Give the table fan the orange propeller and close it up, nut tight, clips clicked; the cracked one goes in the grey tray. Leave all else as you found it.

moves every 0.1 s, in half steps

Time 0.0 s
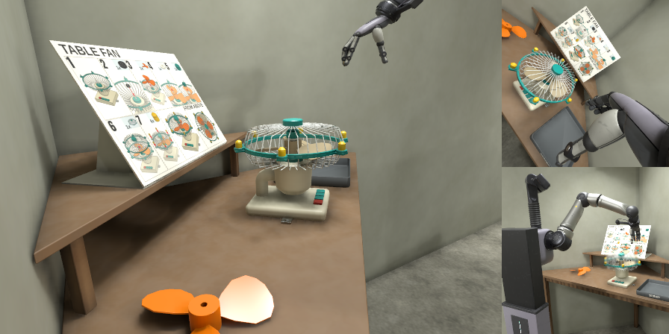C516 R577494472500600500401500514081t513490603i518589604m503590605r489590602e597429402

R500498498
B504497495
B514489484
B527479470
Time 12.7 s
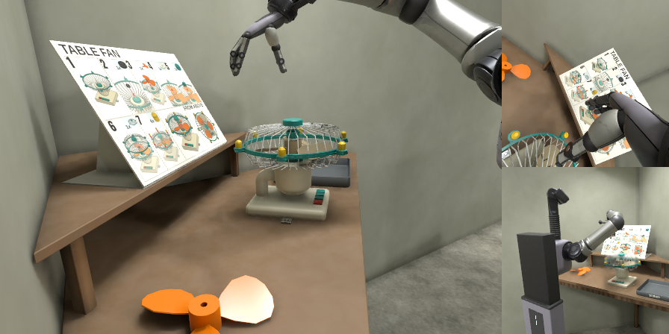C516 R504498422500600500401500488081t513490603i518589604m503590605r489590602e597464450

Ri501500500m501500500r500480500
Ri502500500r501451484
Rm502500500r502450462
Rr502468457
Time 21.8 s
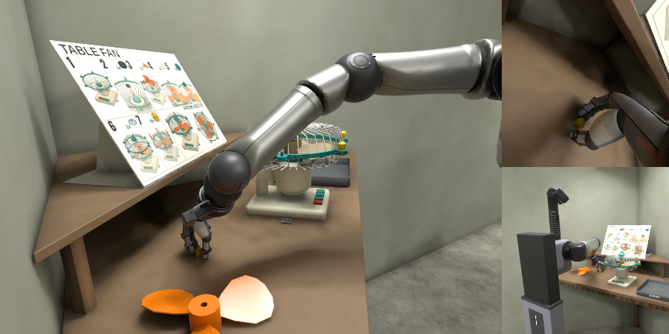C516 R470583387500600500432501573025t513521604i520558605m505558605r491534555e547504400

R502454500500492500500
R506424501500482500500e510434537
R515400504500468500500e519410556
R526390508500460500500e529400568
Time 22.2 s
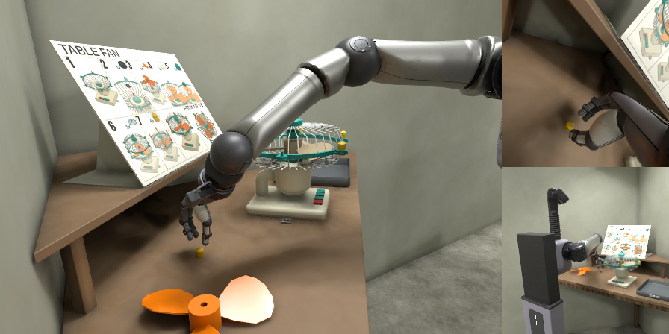C516 R471573388500600500425500567025t513520604i520558605m505558605r491534555e549495405

R539386514500454500500e542396579
R551390518500454500500e553402583
R560396521500452500500
R569402526500454500500
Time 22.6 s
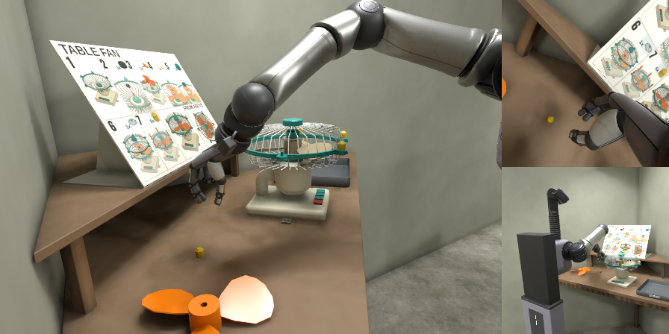C516 R477557390500600500412500548025t513520604i520558605m505558605r491534555e557478418

R577408527500454498500
R583414530500454498500
R588420533500452498500e597460592
R590426535500452498500e603476594
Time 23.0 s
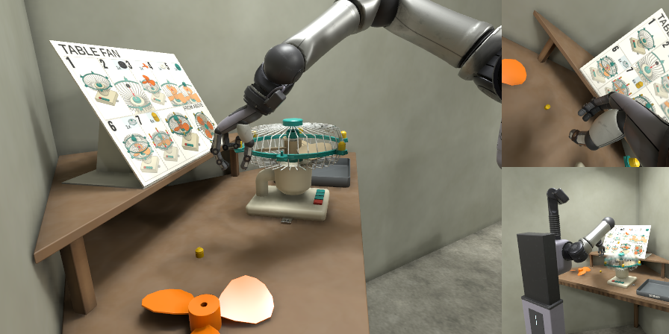C516 R491540396500600500402500518025t513520604i520558605m505558605r491534555e571467433

R593432536500452498500e607492591
R597436536500454498500e610504586
R599442538500454500500
R603448539500454498500
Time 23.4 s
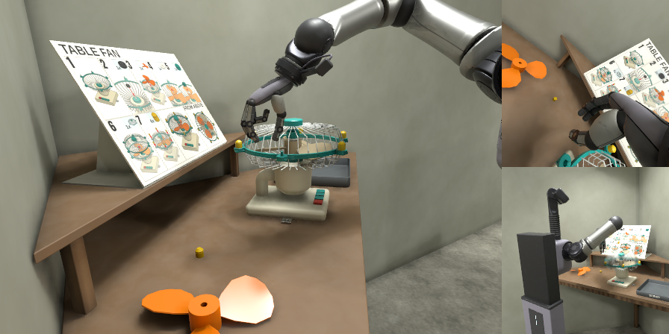C516 R507529402500600500400500491025t513520604i520558605m505558605r491534555e590466448

R605454541500452498500
R606462543500452498500
R608470542500452498500
R610482542500454498500
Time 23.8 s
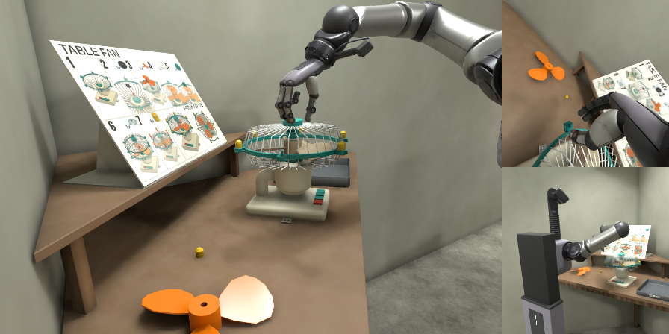C516 R525522410499600500407499464025t513520604i520558605m505558605r491534555e609475459

R612494542500454498500
R605518541500452498500
R593546536502452498500
R569570526501456496500
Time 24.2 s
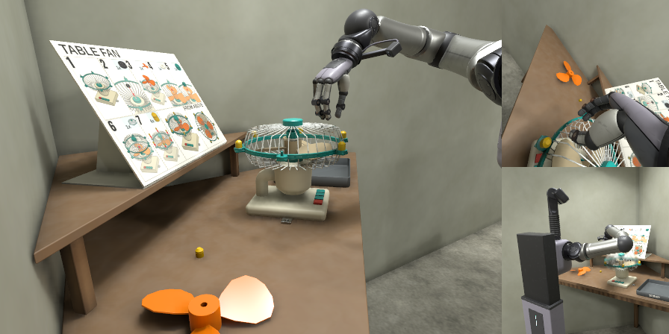C516 R543523417499600500420499440025t513520604i520558605m505558605r491534555e626493465

R541582514501464496500
R517578505499474496500
R504564501500486498500
R500542500
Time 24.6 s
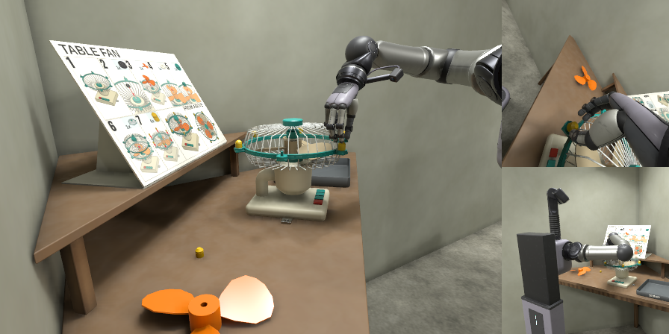C516 R548535419500600500431500428025t513520604i520558605m505558605r491534555e630501465

R500522500
hold
hold
R500500498
hold
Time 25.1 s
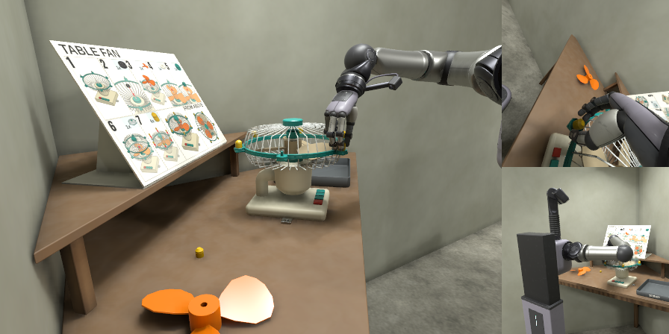C516 R548539419500600500432500427025t513520604i520558605m505558605r491534555e630502465

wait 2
Rt500508500i500492500m500492500
Rt500502500i500499500m500499500
R498498498t501509498i500496499m500496499r500500499
Rt500504500i500495500m500495500r500499500
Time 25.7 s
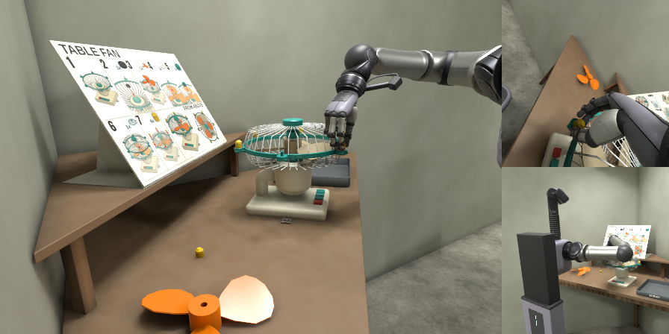C516 R548539419500600500432500427017t513525604i520554605m505555605r491534555e630502465

Rt500503500i500496500m500496500
Rt500496501i500496501m500496501r500500501
Rt500504499i500499499m500499499
Rt501512496i499496498m500496498r500500498
Rt501511497
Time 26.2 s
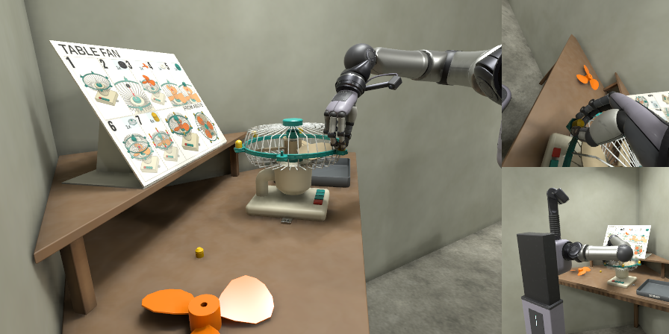C516 R548539419500600500432500427010t513527604i519549605m505550605r491534555e630501465

Rt500508498
Rt500509497i500496499m500495498r500500498
Rt500511497r500500498
Rt501512496i499495499m499494498r500500498
R500498498t501513496r500500498
Ri499495498m499493497r500500498
Rt501514495i499494498r500500498
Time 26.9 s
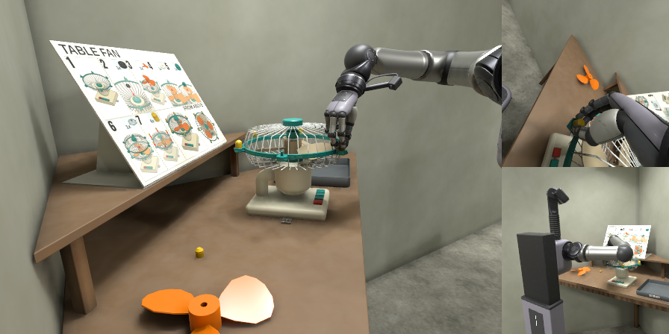C516 R548539419500600500432500427008t513528604i519548605m505550605r491533551e630502465

Rr500501498
Rt501515495m500493497r500501498
hold
Rr500501499
R498498498t500516494i499493497r500501499
Rm500492496
Rr500501499
Rt501518493i499493497
Rm500491496
R497498496
hold
R497496496
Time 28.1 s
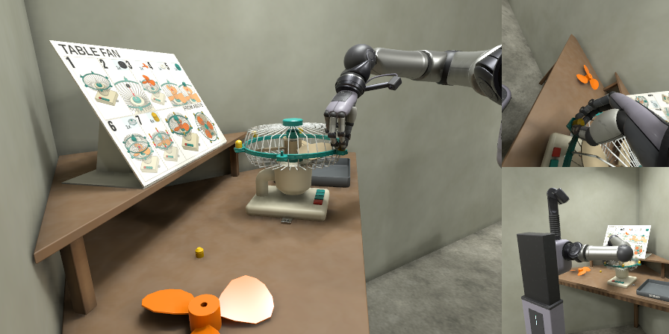C516 R548539419500600500432500427008t514528604i520547604m506549605r491536547e630501465

R499486496
R497470496500502500500
R495442495500510500500
R489424492500518500500
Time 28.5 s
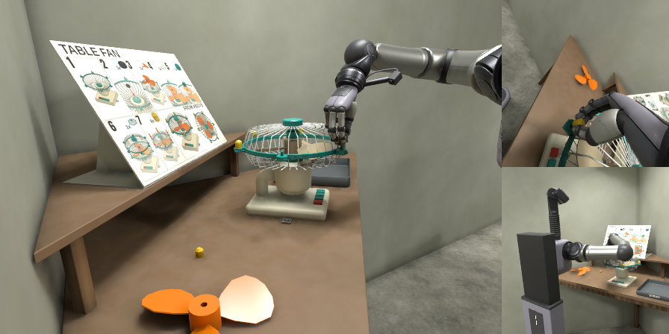C516 R548535419500600500431500428007t513529604i520547604m506550605r491536547e630500465

R466422479500528500500
R440434465500536500500
R413462448500542500500e419402486
R396490439500544500500
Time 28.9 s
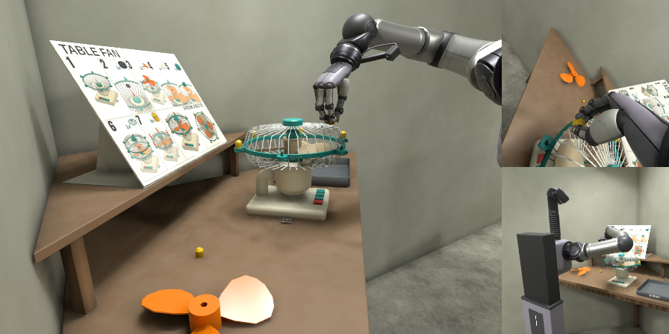C516 R539523415500600500418500443007t513529604i520547604m506550605r491536547e622488464

R389518434500546500500
R387534432500546502500
R389548434500546502500
R393556435500546502500e371442425
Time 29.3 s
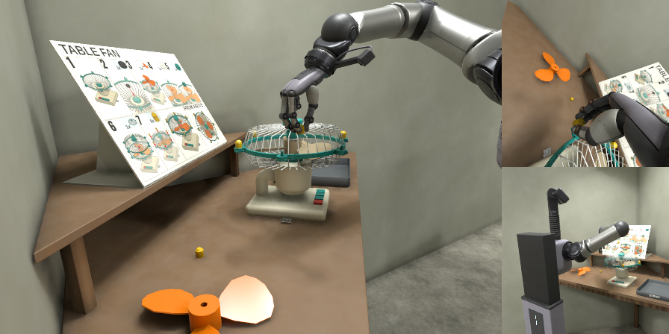C516 R521528404501600500406501466007t513529604i520547604m506550605r491536547e601471455

R395562437500546502500
R398568439500546502500
R400574440498546502500
R404580444500548502500
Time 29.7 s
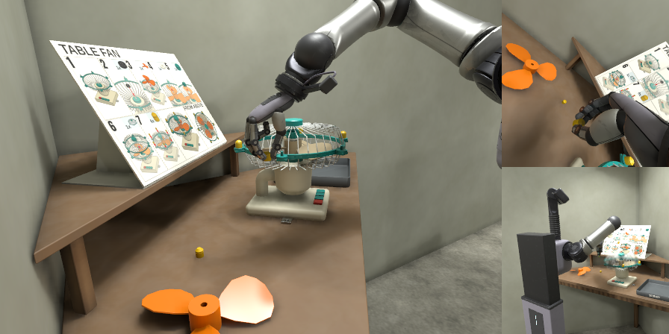C516 R503539393501600500400501493007t513529604i520547604m506550605r491536547e580466440

R407584445500548502500e387538406
R411590449500548502500e394556405
R416596450500546502500e403572406
R422602455500546502500e415582404
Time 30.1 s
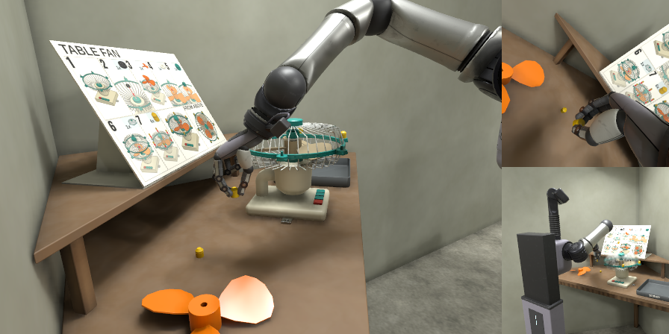C516 R488553385501600499402502520007t513529604i520547604m506550605r491536547e561474424

R433610460500546502500e427592406
R444614466502546502500e439602408
R462610477502542502500e458596425
R480596487502534502500
